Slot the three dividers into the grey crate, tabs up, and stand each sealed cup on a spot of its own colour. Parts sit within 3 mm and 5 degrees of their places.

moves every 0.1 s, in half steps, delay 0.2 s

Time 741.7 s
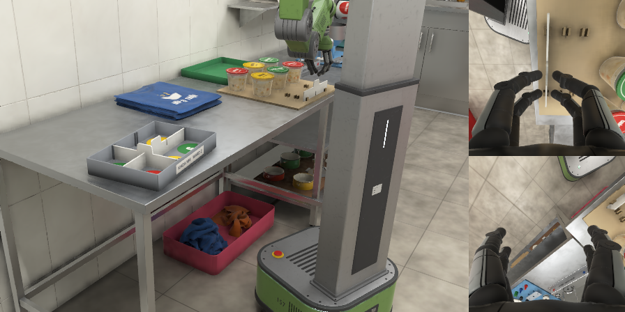C524 R657599792500600500402500478126t518426647i518574647m482574647r482426647e633564724 L588623752499600500417500555015t518516647i518485646m482485647r482515647e562583683

L498542496
L498548496
L498542496
L500524496
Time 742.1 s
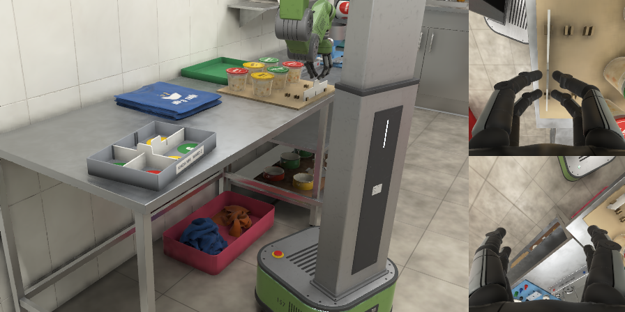C524 R657599792500600500402500478126t518426647i518574647m482574647r482426647e633564724 L589628752500600500417500556015t518516647i518485646m482485647r482515647e562585682

L500508498
hold
hold
hold
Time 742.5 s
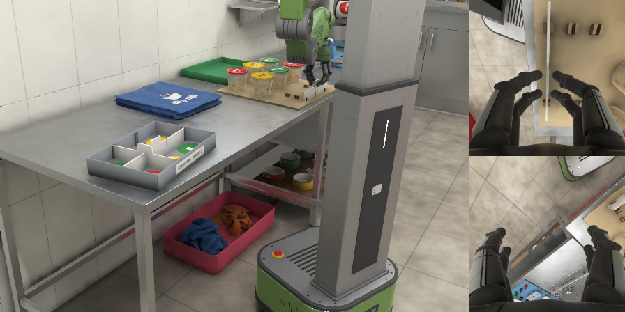C524 R657599792500600500402500478126t518426647i518574647m482574647r482426647e633564724 L588634752500600500417500556015t518516647i518485646m482485647r482515647e561588681

hold
hold
L498498496
L496498496
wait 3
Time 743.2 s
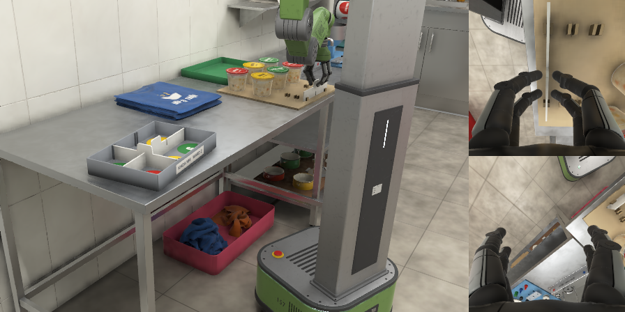C524 R657599792500600500402500478126t518426647i518574647m482574647r482426647e633564724 L588634752500600500417500556015t518516647i518485646m482485647r482515647e561588681

Lt500494500i500504500m500505500r500495500
hold
Lt500494500i500504500m500505500r500495500
Lt500494500i500504500m500505500r500495500
Lt500494500i500504500m500505500r500495500
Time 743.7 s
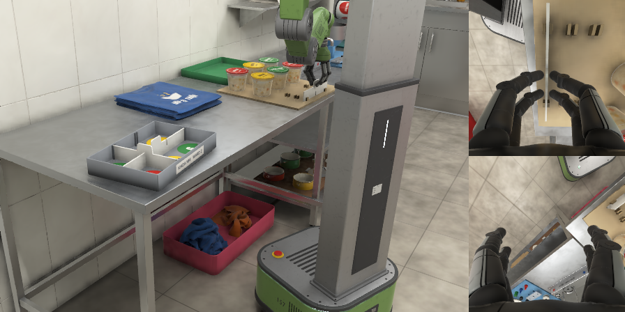C524 R657599792500600500402500478126t518426647i518574647m482574647r482426647e633564724 L588634752500600500417500556006t518510647i518488646m482489647r482511647e561588681

Lt500499500i500504500m500501500r500495500
Lt500493496i500508496m500510495r500492496
Lt500481489i500526485m500528484r500475485
Lt500470480i500539472m500541470r500461471
Lt500468477i500542467m500544465r500458466
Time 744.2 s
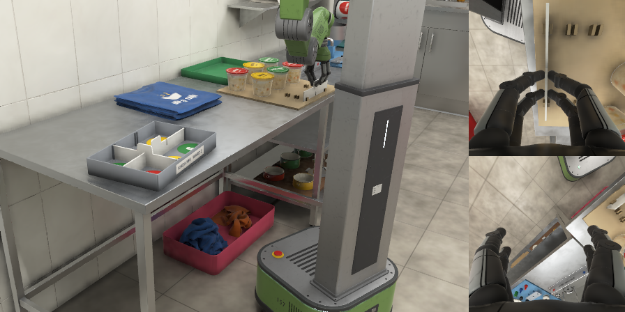C524 R657599792500600500402500478126t518426647i518574647m482574647r482426647e633564724 L588634752500600500417500556001t518507647i518490647m482491647r482507647e561588681

L500488496t500469478m500543466
L500470496i500541468r500459467
L500446498
L500422498
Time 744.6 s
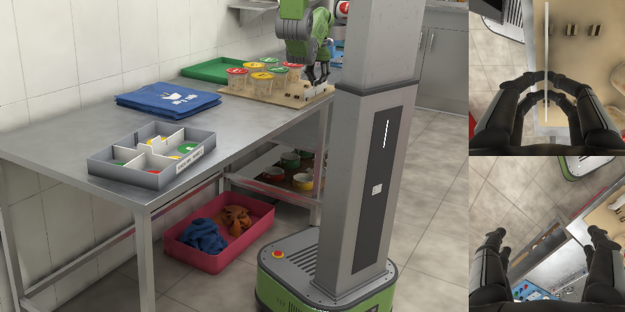C524 R657599792500600500402500478126t518426647i518574647m482574647r482426647e633564724 L588633752500600500417500556000t518505646i518492645m482493646r482506646e561587681

L482406496
L452402494500498502500
L416424487500490502500
L386462481498480500500
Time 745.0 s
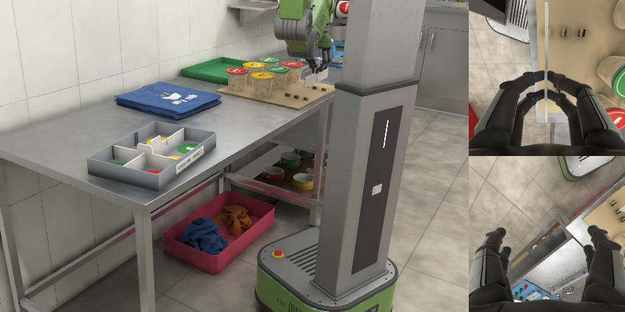C524 R657599792500600500402500478126t518426647i518574647m482574647r482426647e633564724 L587618752501600500417500556000t518505646i518492645m482493646r482506646e561581683

L368490477498472500500
L364498473498470502500
L366500469498470502500
L368500465498470502500
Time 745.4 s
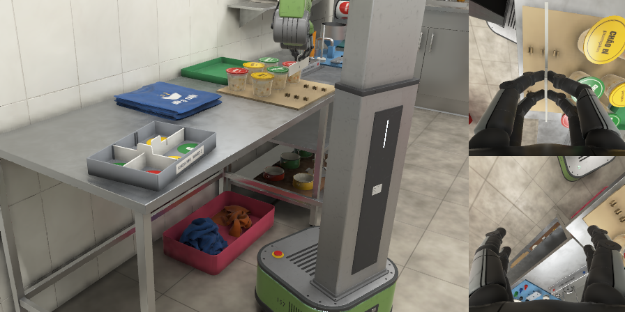C524 R657599792500600500402500478126t518426647i518574647m482574647r482426647e633564724 L565608748501600501411500545000t518505646i518492645m482493646r482506646e552574677

L368500461498470502500
L368500455498470504500
L370500449498470504500
L374500443498470502500
